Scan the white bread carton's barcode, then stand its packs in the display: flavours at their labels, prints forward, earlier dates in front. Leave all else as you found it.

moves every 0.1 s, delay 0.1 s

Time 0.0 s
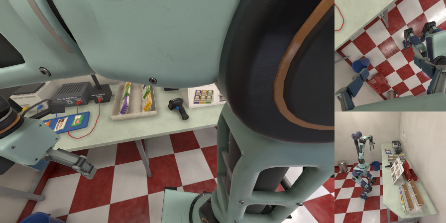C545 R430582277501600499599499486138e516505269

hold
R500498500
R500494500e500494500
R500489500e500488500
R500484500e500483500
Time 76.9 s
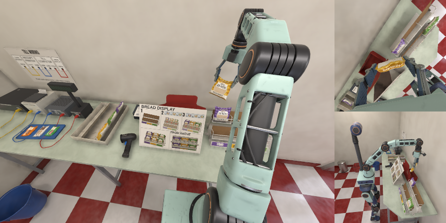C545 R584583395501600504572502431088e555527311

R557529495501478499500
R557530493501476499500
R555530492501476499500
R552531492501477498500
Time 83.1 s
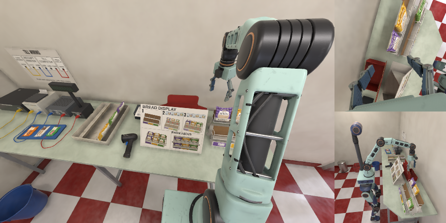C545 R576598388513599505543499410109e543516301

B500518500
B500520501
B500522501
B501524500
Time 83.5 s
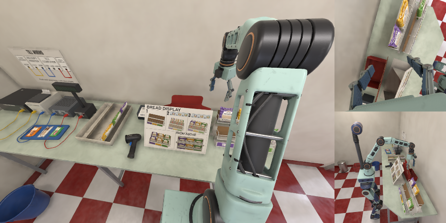C545 R576598388513599505543499410109e543516301

B501527500
B500529500
B500530500
B500532500
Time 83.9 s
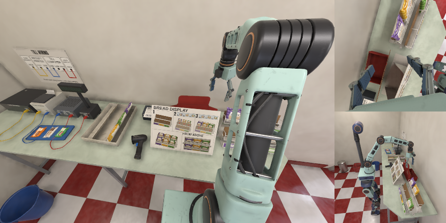C545 R576598388514599505543499410109e543516301

R500500500 B500534501
B500535501
B500536501
B501538500
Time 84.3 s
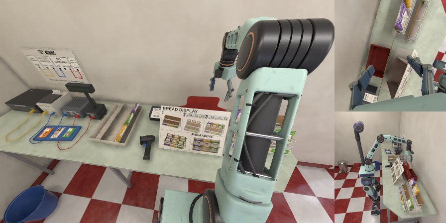C545 R576598388514599505543499410109e543516301

B501538500
B500539500
B500539501
B500540501
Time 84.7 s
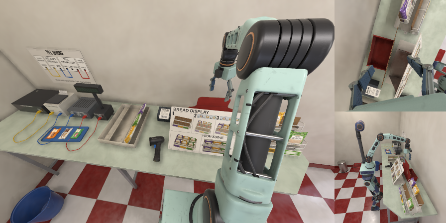C545 R576598388514599505543499410109e543516301

B500539500
B500540500
B501540501
B501539501
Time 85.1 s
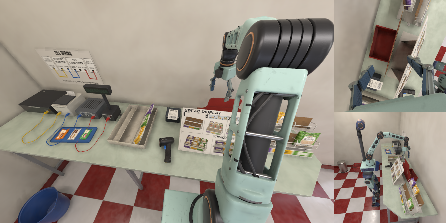C545 R576598388514599505543499410109e543516301

B500538500
B500537500
B500536500
B500535501
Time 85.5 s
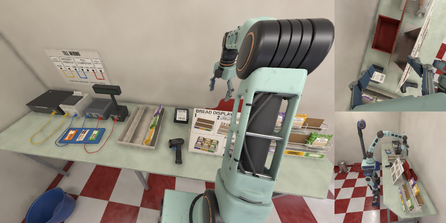C545 R576598388514599505543499410109e543516301

B500533501
B501532500
B501530500
B500528500
